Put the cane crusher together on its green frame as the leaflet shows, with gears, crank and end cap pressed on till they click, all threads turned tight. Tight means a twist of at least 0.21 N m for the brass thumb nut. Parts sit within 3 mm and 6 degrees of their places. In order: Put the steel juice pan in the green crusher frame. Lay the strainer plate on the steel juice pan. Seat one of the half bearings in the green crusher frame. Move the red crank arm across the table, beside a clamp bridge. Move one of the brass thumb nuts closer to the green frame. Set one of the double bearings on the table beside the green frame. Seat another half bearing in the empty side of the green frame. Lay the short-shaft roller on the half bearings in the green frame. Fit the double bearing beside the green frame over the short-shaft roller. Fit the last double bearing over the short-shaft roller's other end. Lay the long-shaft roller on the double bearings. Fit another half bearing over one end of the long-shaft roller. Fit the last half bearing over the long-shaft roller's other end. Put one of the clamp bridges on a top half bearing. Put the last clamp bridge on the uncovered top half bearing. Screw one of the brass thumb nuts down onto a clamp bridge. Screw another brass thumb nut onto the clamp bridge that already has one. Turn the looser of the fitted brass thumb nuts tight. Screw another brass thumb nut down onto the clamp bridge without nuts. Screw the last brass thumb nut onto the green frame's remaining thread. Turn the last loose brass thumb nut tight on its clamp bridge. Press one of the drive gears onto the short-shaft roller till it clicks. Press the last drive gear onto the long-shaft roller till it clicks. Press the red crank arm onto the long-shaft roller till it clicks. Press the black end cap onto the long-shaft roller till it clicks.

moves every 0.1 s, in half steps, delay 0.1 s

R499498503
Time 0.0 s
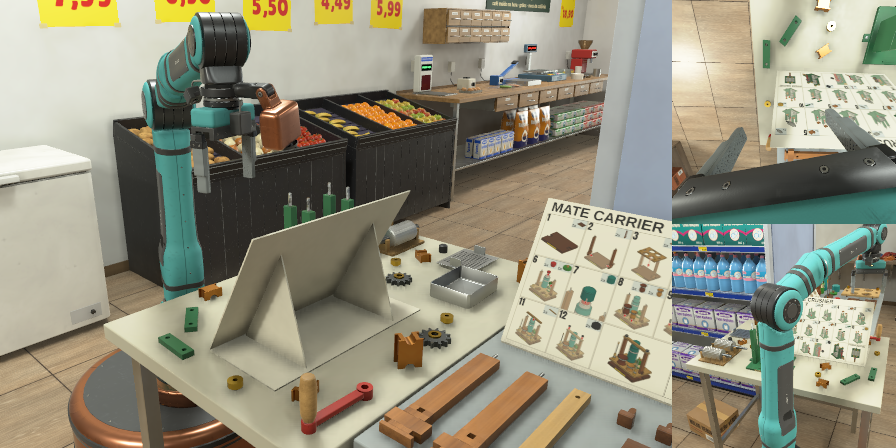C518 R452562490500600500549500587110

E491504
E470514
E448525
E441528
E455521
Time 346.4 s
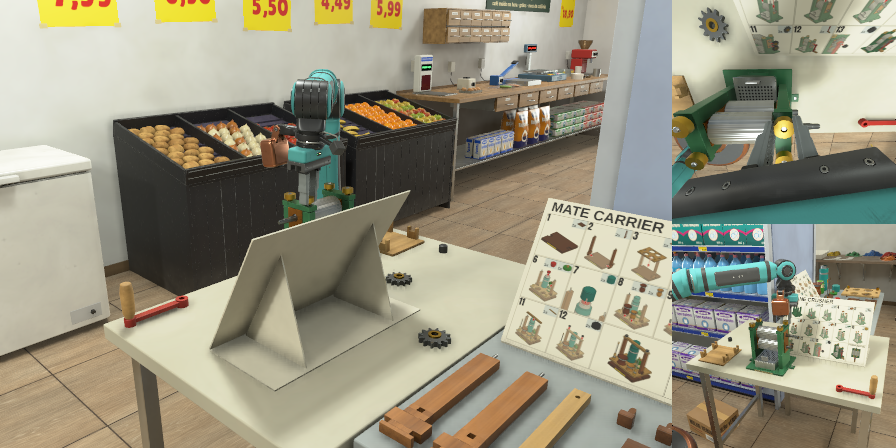C518 R482594573495600503440499420025

R500500503500612500500
R501500503500578500500
R499500502500544500500
R499500502500524500500
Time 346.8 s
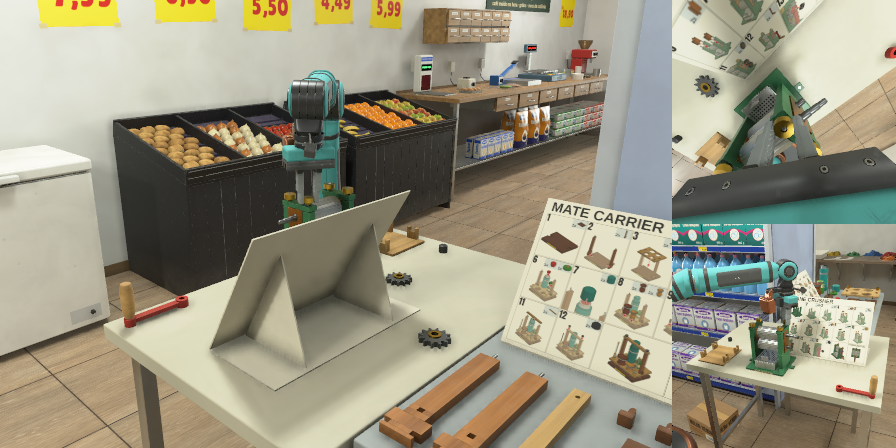C518 R482594573498600506404499474025

hold
hold
hold
hold
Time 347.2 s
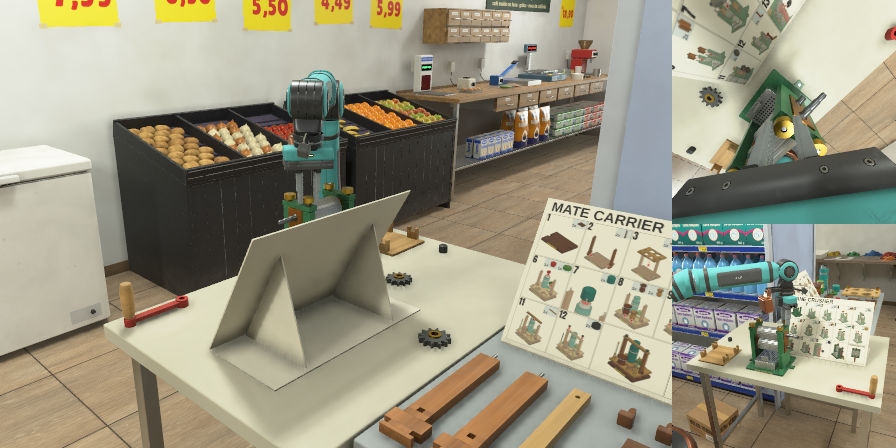C518 R482594573499600506401500484025

R500500502500498500511
hold
hold
hold
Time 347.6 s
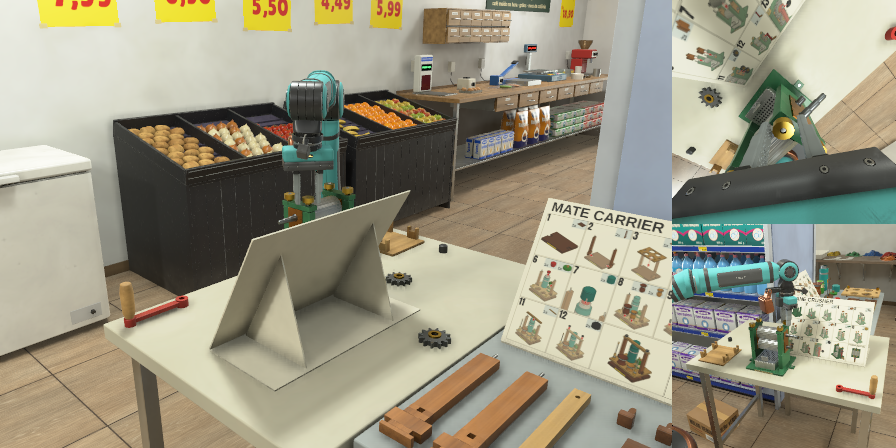C518 R482595573499600506401500484036

R502496502500496502500
R502496502498460500500
R502494502496416499500
R502494502496378497500
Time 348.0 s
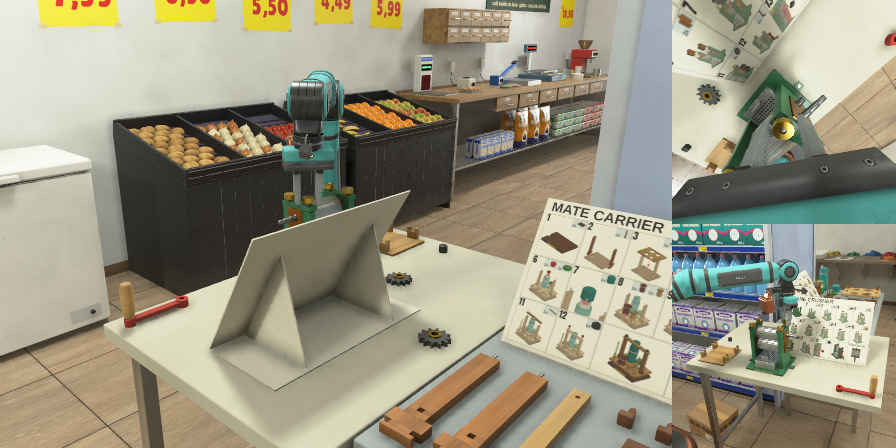C518 R482595572498600506403499475036

R501494503497360497500
R501496503497352496500
R502498501497350497500
R501496502497350497500
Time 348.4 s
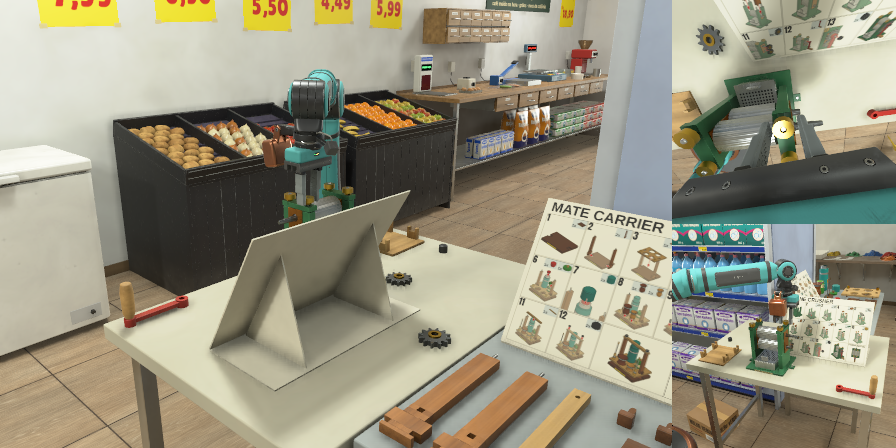C518 R482594572497600502445500416036

R502496504498350496500
R501498504501350496500
R500498504500350496500
R502498502500350498500
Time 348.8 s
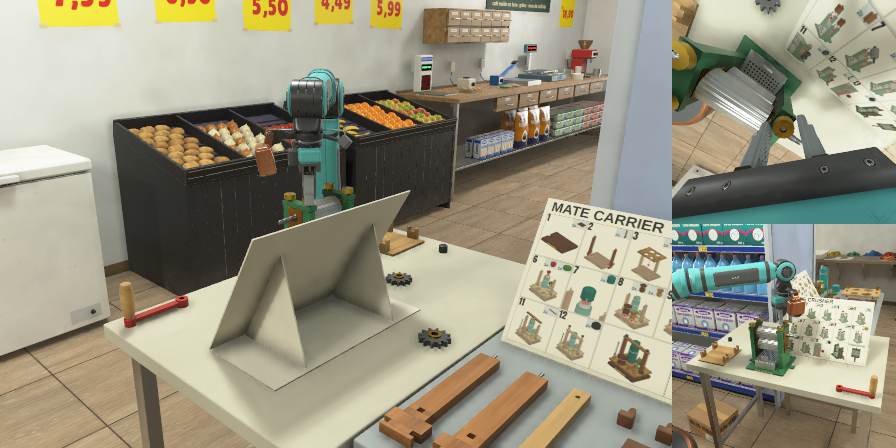C518 R482594572499600500523500403036

R501496503500350500500
R502496504500350500500
R502496504500350500500
R500498503500350500500
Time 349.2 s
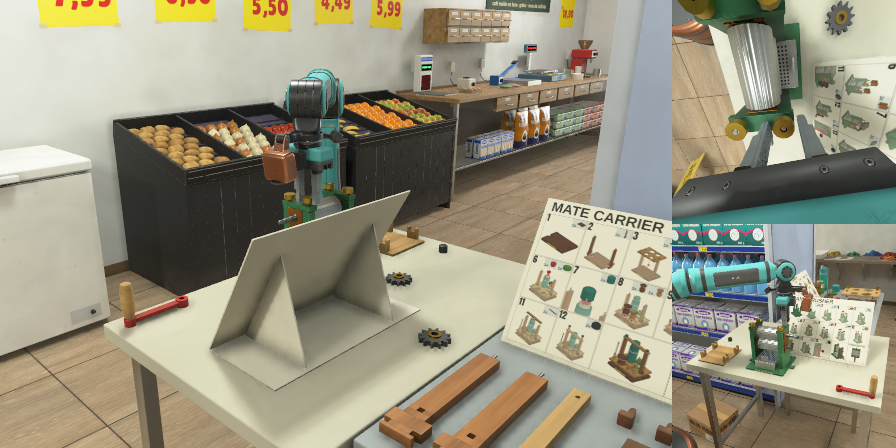C518 R482594572499600500586501449036

R501498502500350500500
R500498502500348500500
R502496502500348500500
R501496504500350500500
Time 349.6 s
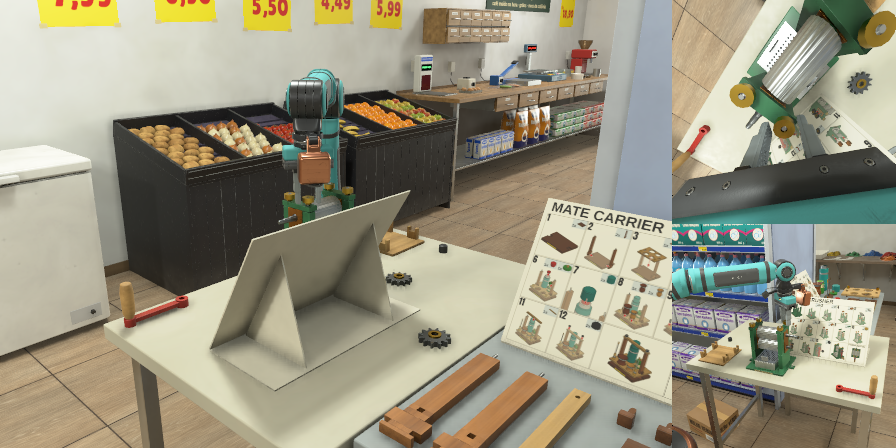C518 R482595572499600500596501527036

R501496503500350500500
R501496503500350500500
R500498503501350499500
R499498503502350499500
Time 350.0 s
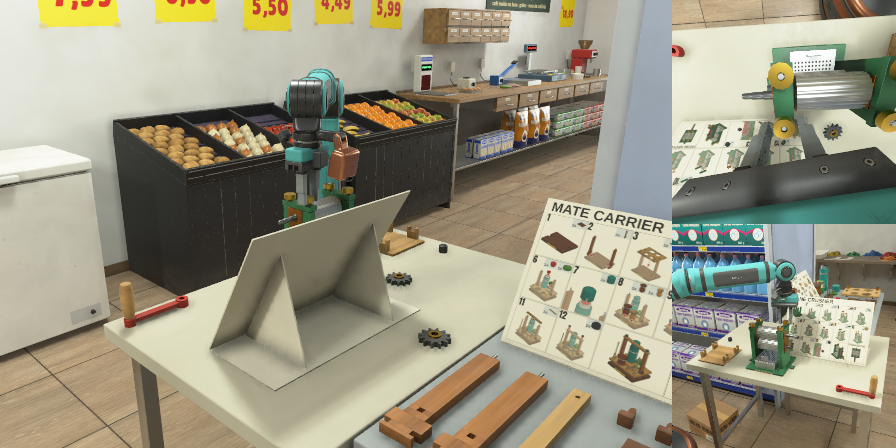C518 R482594572499600500546501589036

R501498502502350499500
R500496502500350500500
R502496502500350500500
R501496504500366500500
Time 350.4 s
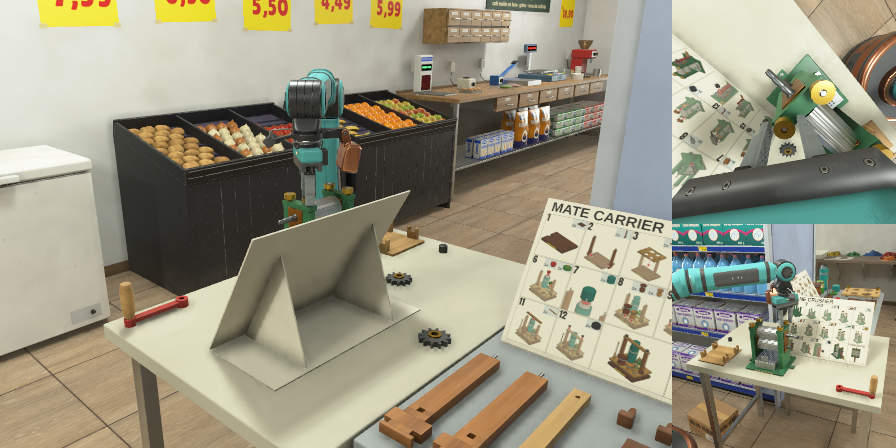C518 R482595572500600500468500595036

R501496503500394500500
R500498503500428500500
R500498503500458500500
R500498503501480502464
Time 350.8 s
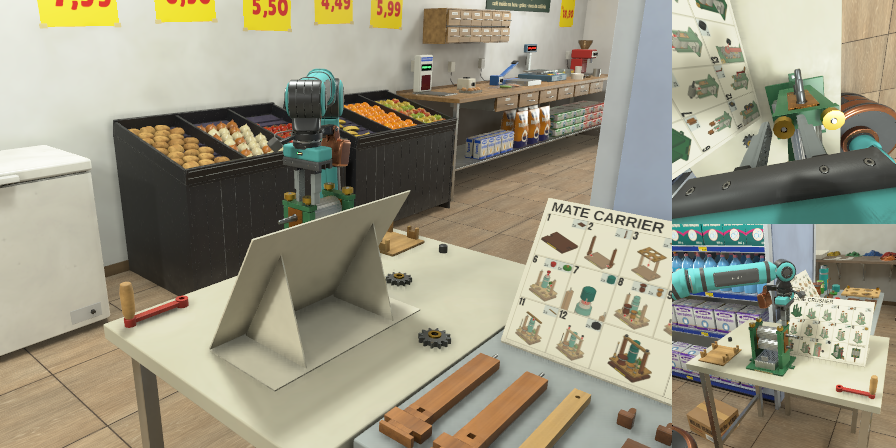C518 R482594572500600500422500563036

hold
R502496503
hold
R502496503498500501500
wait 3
R501496504500544500500
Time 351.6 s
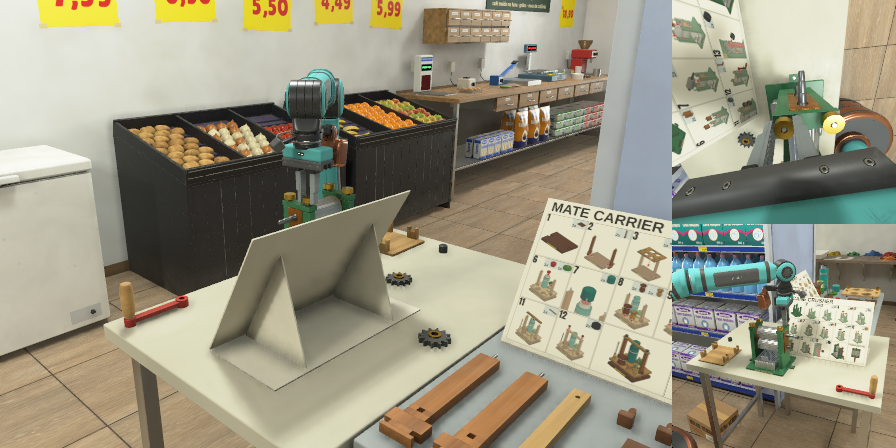C518 R482595572500600500419500558025

R501496504500590500500
R501496504500628500500
R500496503500644500500
R501496503500648500500
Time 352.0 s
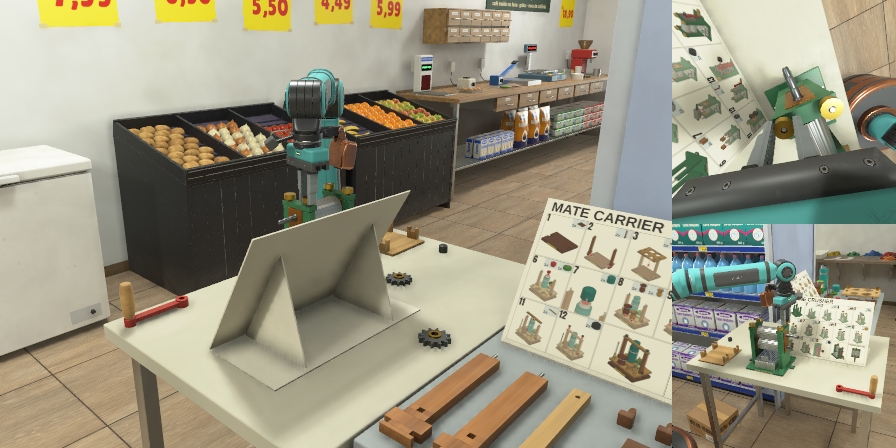C518 R482595572500600500452500587025

R501496503500650500500
R502496502498650500500
R502496502498650500500
R502496502498650500500
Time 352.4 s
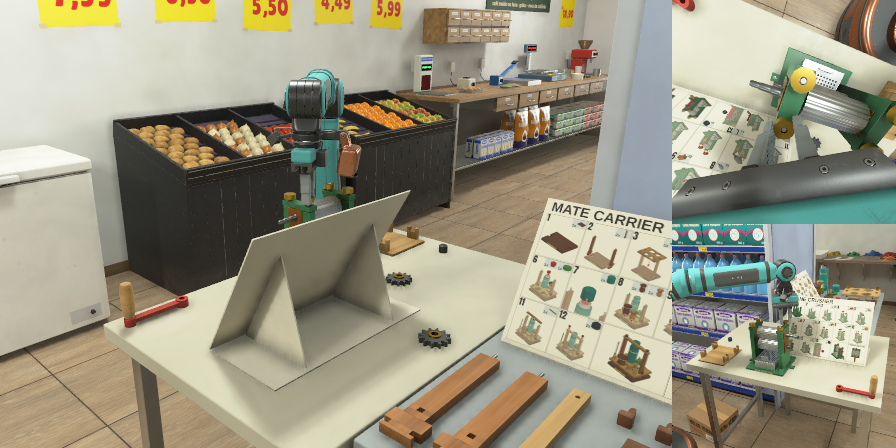C518 R482595573500600500530500596025

R501496502498650501500
R501496502498652501500
R501496501499652501500
R502496501499652502500
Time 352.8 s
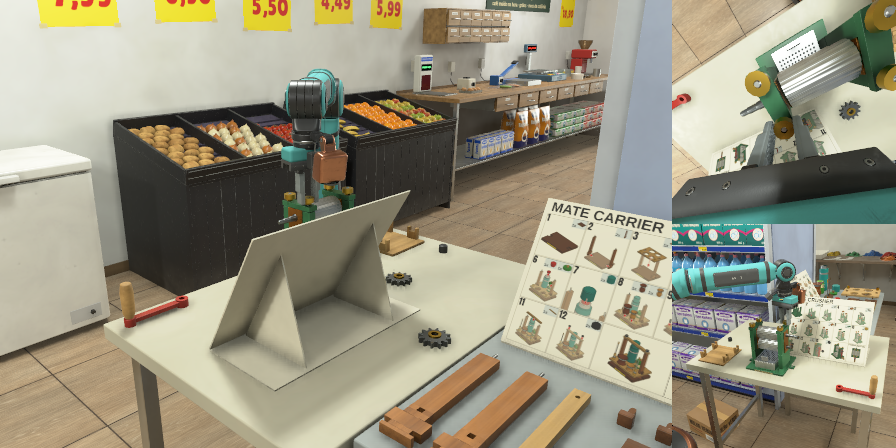C518 R482595573500600500590500544025

R502496501500650500500
R500496500500650500500
R500496500498650500500
R500496500498650500500
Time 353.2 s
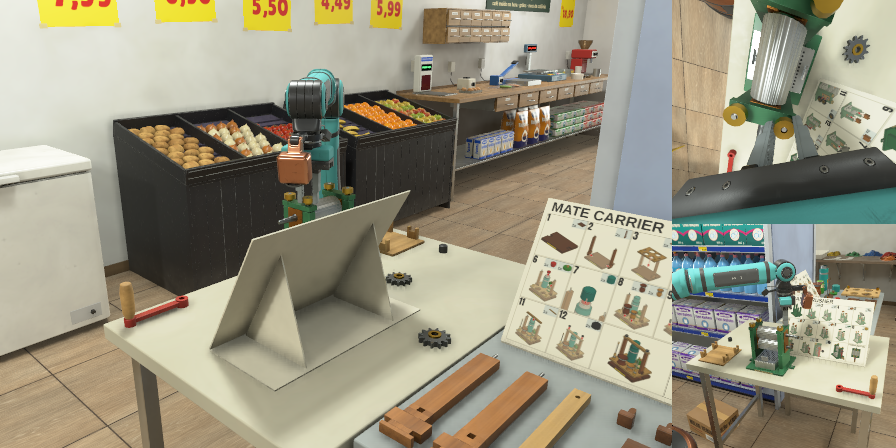C518 R483595573500600500594500466025

R500496500498650501500
R500496500500650500500
R499496502500650500500
R499496502500650500500
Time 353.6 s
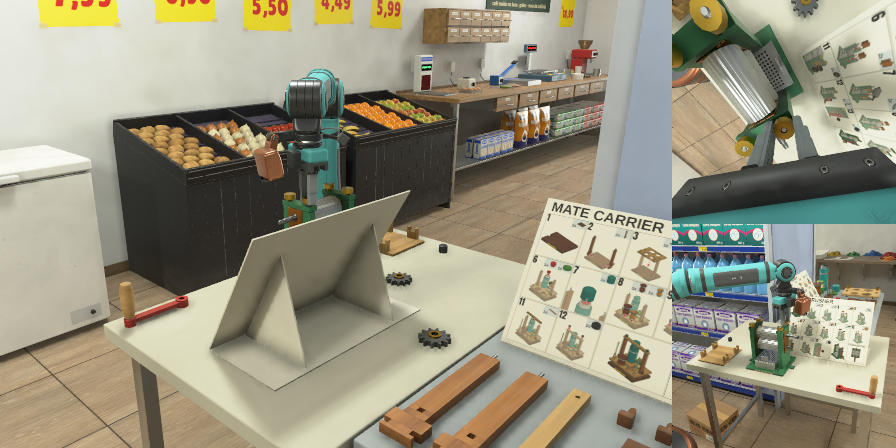C518 R483595573500600500540500408025

R499496502499650502500
R500496502500650500500
R498496502500652500500
R499496502500652500500
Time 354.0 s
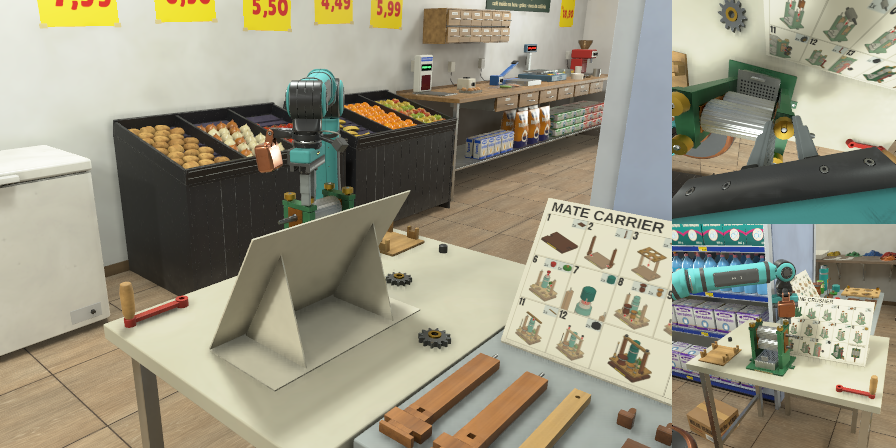C518 R483595572500600500471500404025

R499496503500650500500
R500496503500632500500
R500496503500604500500
R500496504500568500500
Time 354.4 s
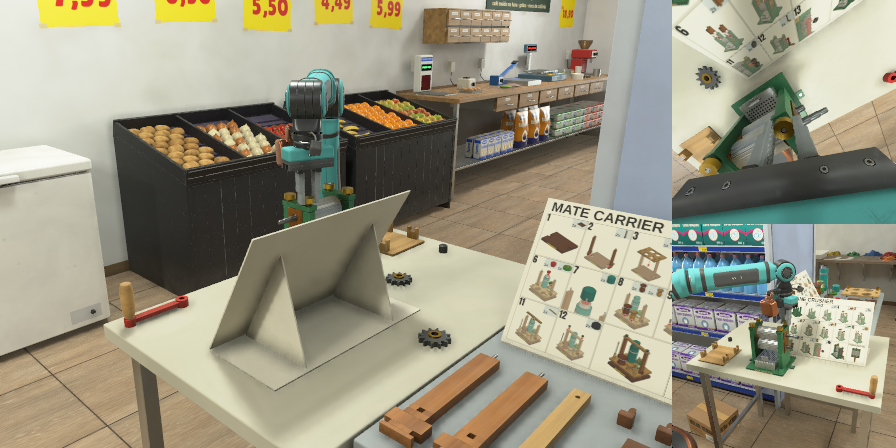C518 R483595572500600500408500461025

R499496504500538500511
R499496504500518500500
R499496504500508500500
R502498502
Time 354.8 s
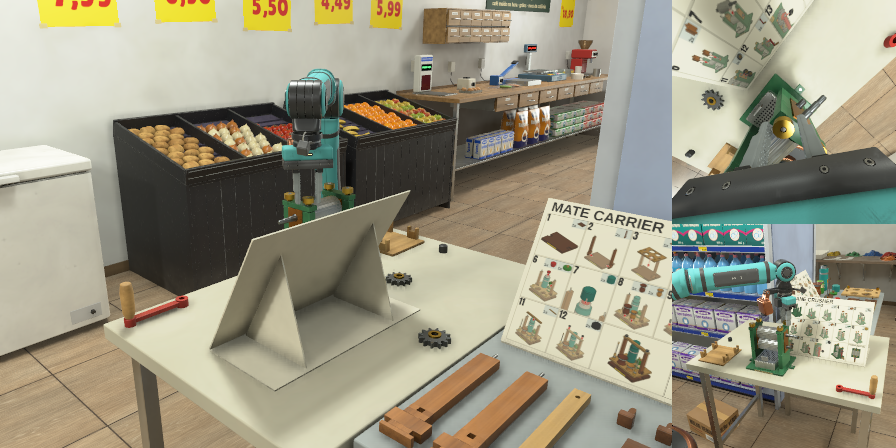C518 R482595573500600500401500483036

hold
hold
hold
R502496502500454500500
R502496502500410500500
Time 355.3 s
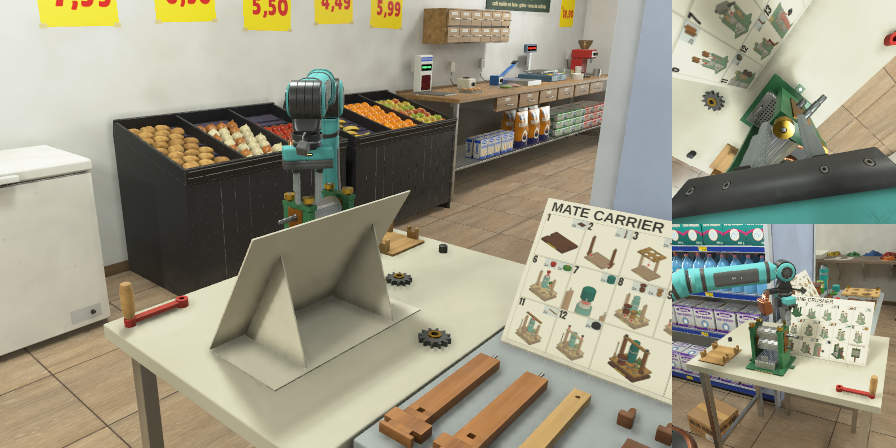C518 R482595572500600500401500484036

R502496502500372500500
R501498503500356500500
R501498503499352502500
R500498503499350502500
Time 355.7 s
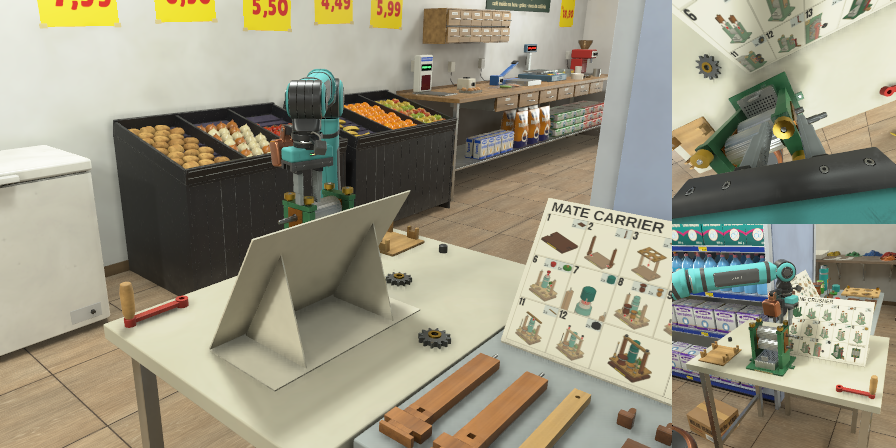C518 R482595572500600500424500435036

R501496504498350501500
R500496504500350500500
R501496504500350500500
R500498502500350500500
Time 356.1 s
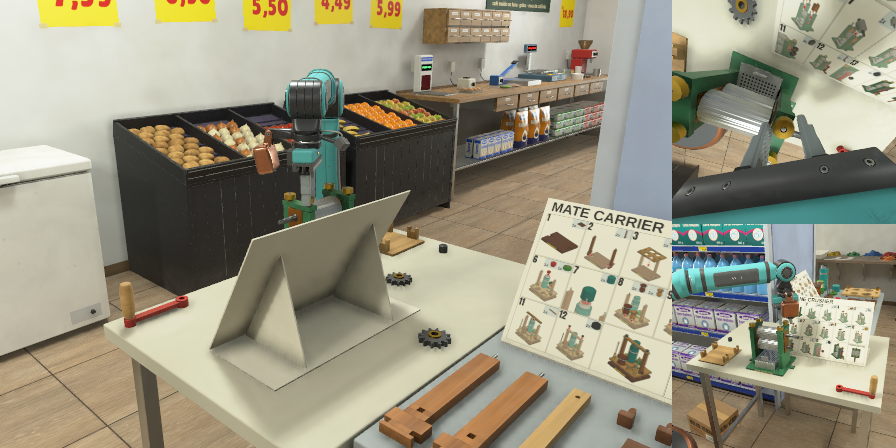C518 R482595573500600500495500400036

R502498502500350500500
R501498503500350500500
R501496503500350500500
R500496503500350500500
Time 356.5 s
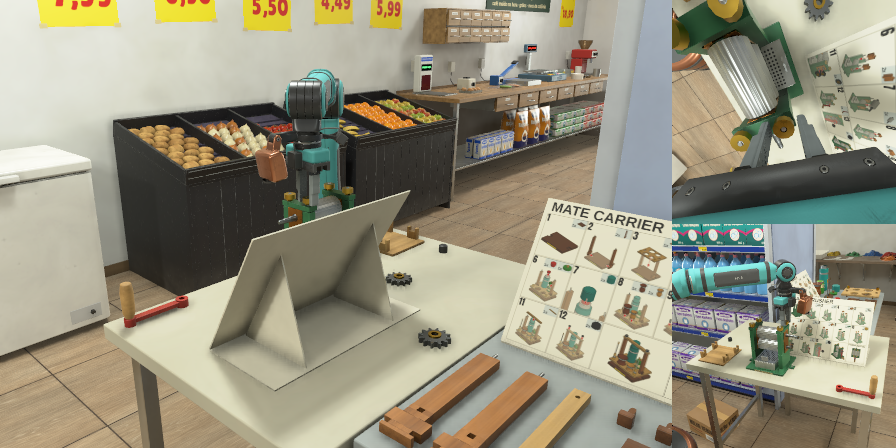C518 R482595572500600500568500427036

R500496503500350500500
R502496504500350500500
R501498504500348500500
R502498504500348500500
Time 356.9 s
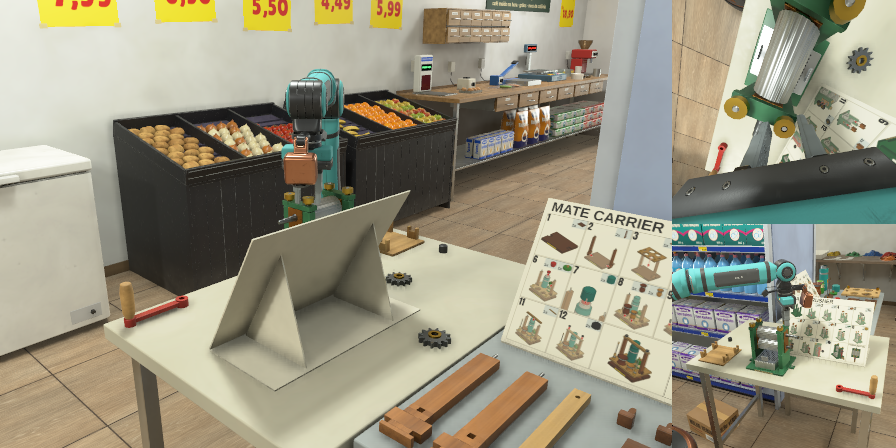C518 R482595572499600501600501499036

R502498502500350500500
R501496503500350500500
R501496503501350498500
R500496503501350499500
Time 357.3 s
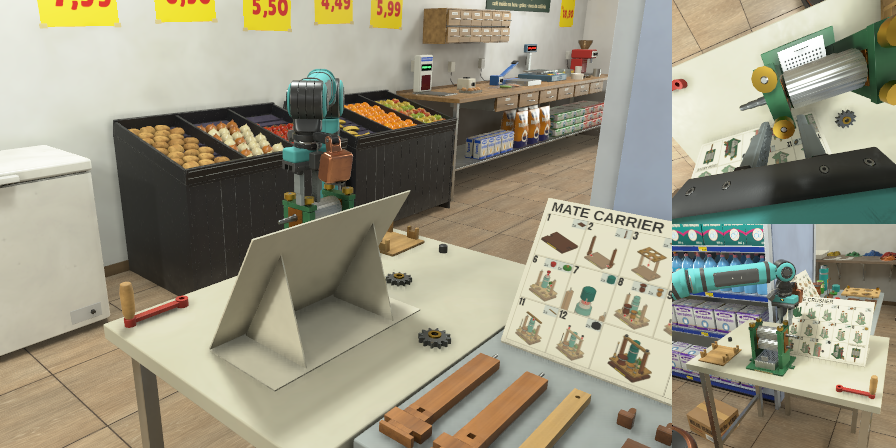C518 R483595573499600500569501572036

R499496503502350499500
R501498502500350500500
R500498502500350500500
R502498502500350500500
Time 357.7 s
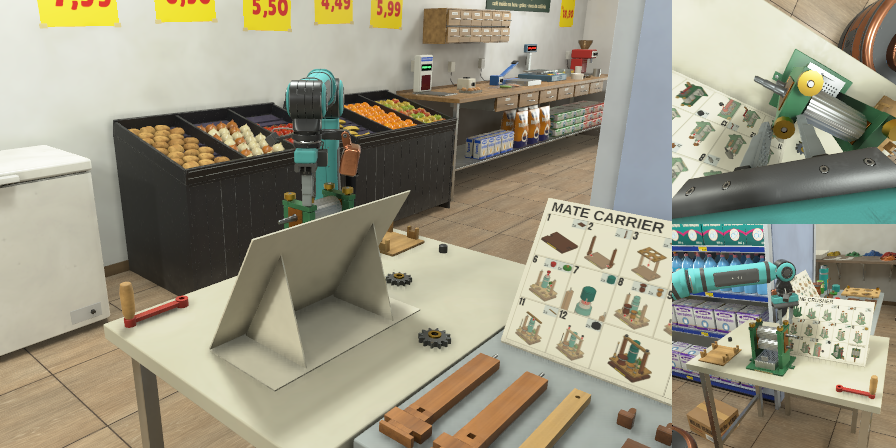C518 R482595573500600500496500600036

R501496502500368500500
R501496503500396500500
R500496503500432500500
R500496503500462500464
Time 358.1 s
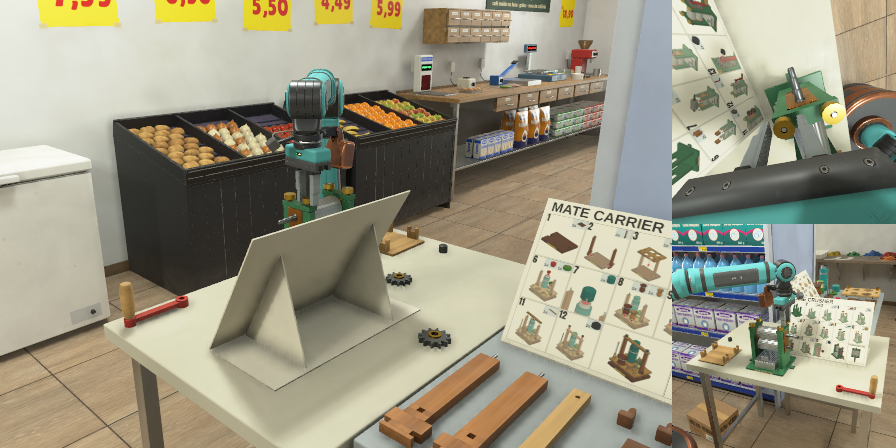C518 R482595572500600500430500571036

R501498502500482500500
hold
hold
hold
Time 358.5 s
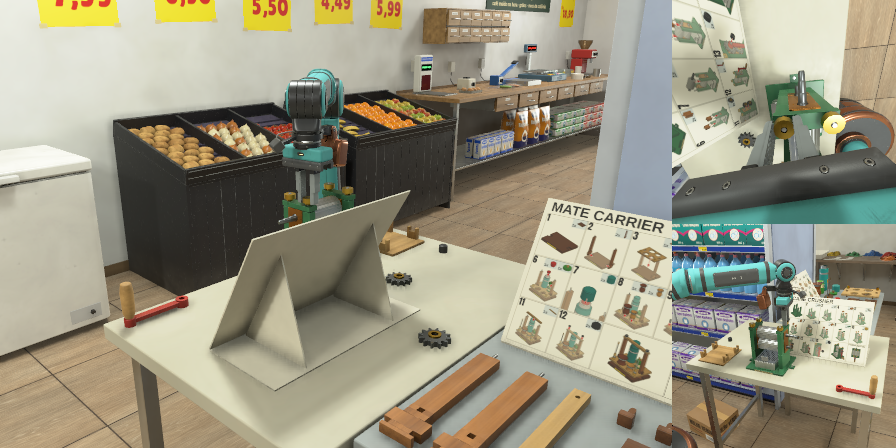C518 R482595572500600500419500559025

hold
R501498504500544500500
R501498504500590500500
R501498504500628500500
R500498503500644500500
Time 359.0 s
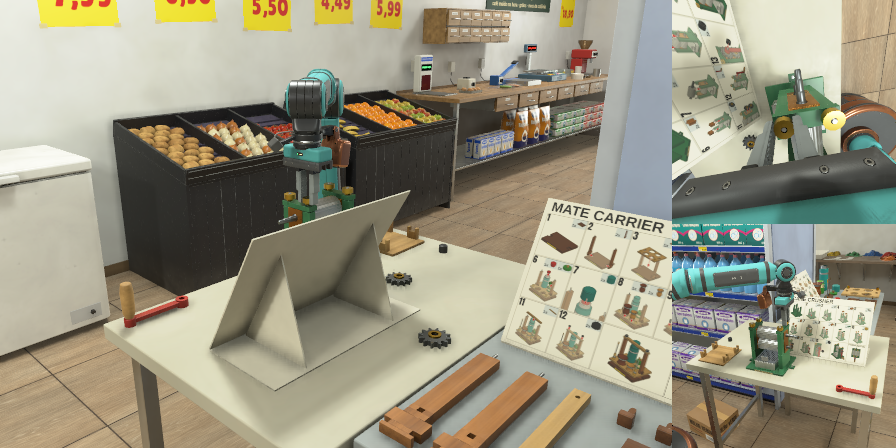C518 R482595572500600500430500571025

R501498503500648500500
R501498503500650500500
R502498502500650500500
R502498502500650500500
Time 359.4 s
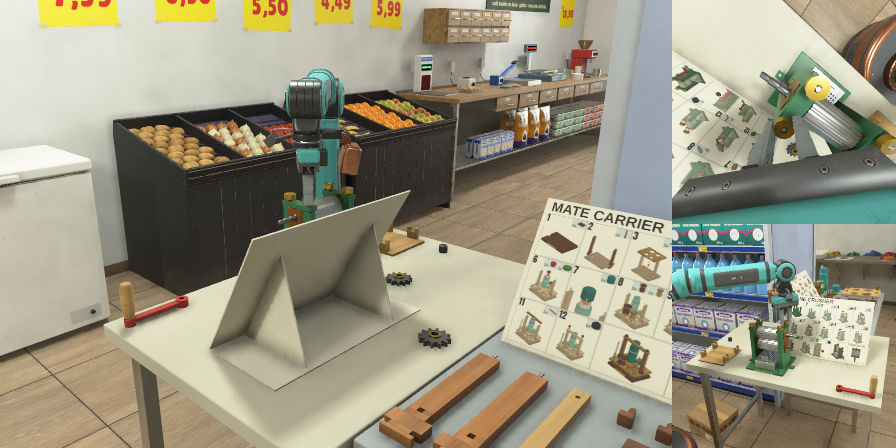C518 R482595573500600500500500600025

R502498502500650500500
R501498502498650501500
R501498502498650501500
R501498501499650499500
